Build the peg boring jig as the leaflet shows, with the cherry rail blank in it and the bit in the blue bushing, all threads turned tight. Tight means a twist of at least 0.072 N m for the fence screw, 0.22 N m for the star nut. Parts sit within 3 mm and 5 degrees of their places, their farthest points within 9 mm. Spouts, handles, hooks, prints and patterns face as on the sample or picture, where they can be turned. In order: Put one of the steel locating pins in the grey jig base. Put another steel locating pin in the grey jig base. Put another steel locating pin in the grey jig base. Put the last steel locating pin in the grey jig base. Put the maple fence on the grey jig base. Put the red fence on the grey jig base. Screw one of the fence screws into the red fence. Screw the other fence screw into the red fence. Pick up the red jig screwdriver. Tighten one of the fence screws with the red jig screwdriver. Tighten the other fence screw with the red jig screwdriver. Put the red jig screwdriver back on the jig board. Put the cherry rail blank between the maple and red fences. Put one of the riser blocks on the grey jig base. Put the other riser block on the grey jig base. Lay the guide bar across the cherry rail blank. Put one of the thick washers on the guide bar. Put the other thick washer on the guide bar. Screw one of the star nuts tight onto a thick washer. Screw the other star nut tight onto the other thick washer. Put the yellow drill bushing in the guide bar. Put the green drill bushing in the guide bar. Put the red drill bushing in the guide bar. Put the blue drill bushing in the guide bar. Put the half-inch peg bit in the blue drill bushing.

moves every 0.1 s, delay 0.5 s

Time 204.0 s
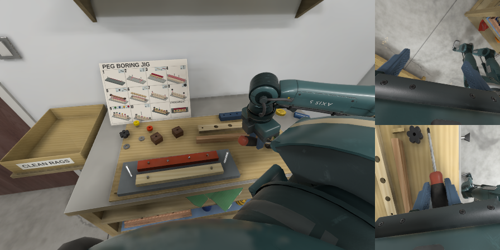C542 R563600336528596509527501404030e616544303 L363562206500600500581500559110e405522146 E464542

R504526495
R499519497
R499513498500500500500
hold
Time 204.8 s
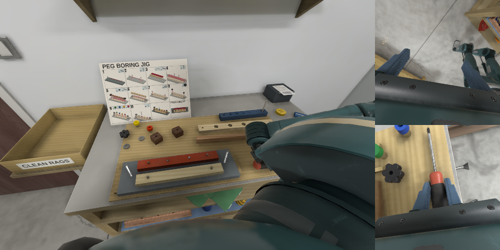C542 R582624332556582510517500401030e614542307 L363562206500600500581500559110e405522146 E464542

R499500500
R499500501
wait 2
R500500500
R500500500500500500511
hold
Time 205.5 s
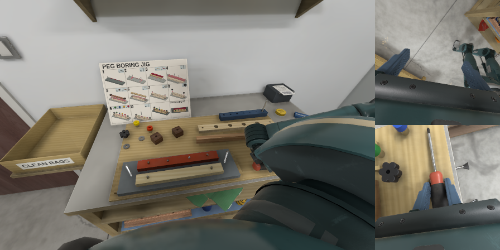C542 R582625332556582510517500401030e613542308 L363562206500600500581500559110e405522146 E464542

hold
hold
R500498500
R500489500
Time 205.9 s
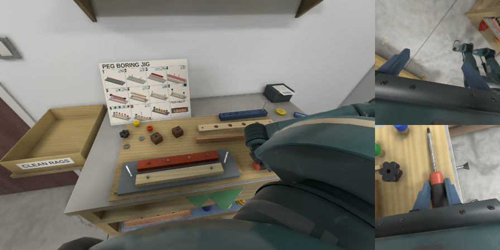C542 R582625332556582510517500401031e613542308 L363562206500600500581500559110e405522146 E464542

R499478501500500501500
R494471505499501506500e510498479
R488469512498501513495
R479475525497502517500
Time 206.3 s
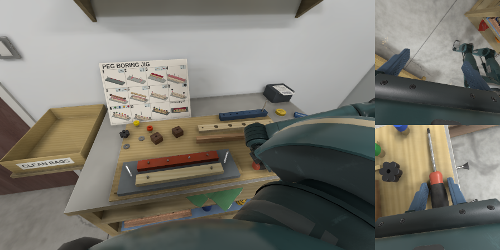C542 R582625332556582510517500401041e613542308 L363562206500600500581500559110e405522146 E464542

R471483535497502518500
R466487541497502518500
R466487542498502518500
R466486542498502518500
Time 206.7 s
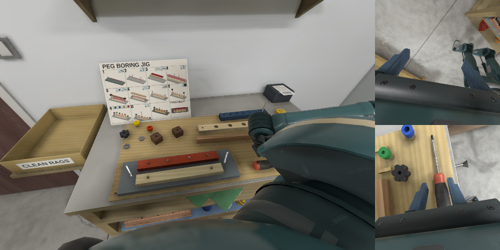C542 R580616333551586508516500401040e616541303 L363562206500600500581500559110e405522146 E464542

R467486540498501518500
R471488534499501516500
R478491526500501512500
R489495514500501506500
